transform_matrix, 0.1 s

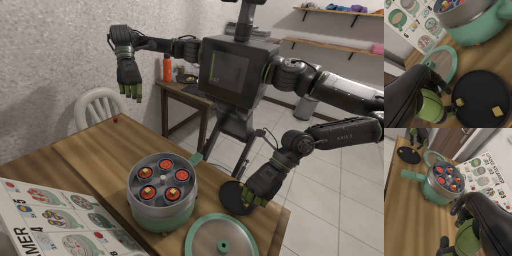R 414 -190 1067, 0 0 -100, 50 87 0, 27, tips 16 18 107, 16 76 108, 6 43 74, -10 40 66, -21 39 59. L 386 289 888, 1 -1 -100, -96 29 -1, 9, tips 15 -30 124, 15 -64 126, 6 -43 74, -10 -40 66, -21 -39 60. Base. Camera 772 302 1378, -67 -45 -59, -60 80 8
right matrix: -0.868 0.496 -0.001 0.414 0.496 0.868 0.002 -0.190 0.002 0.001 -1.000 1.067; gripper: 0.027; thumb: 0.016 0.018 0.107; index: 0.016 0.076 0.108; middle: 0.006 0.043 0.074; ring: -0.010 0.040 0.066; little: -0.021 0.039 0.059
left matrix: -0.285 -0.958 0.009 0.386 -0.958 0.285 -0.007 0.289 0.004 -0.011 -1.000 0.888; gripper: 0.009; thumb: 0.015 -0.030 0.124; index: 0.015 -0.064 0.126; middle: 0.006 -0.043 0.074; ring: -0.010 -0.040 0.066; little: -0.021 -0.039 0.060
base: 0.000 0.000 0.000

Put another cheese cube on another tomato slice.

right matrix: -0.868 0.496 0.000 0.414 0.496 0.868 0.002 -0.190 0.002 0.002 -1.000 1.067; thumb: 0.017 0.018 0.107; index: 0.016 0.076 0.107; middle: 0.006 0.043 0.073; ring: -0.010 0.040 0.065; little: -0.021 0.040 0.060
left matrix: -0.290 -0.957 0.009 0.386 -0.957 0.290 -0.007 0.289 0.004 -0.011 -1.000 0.881; index: 0.015 -0.065 0.125; little: -0.021 -0.039 0.059
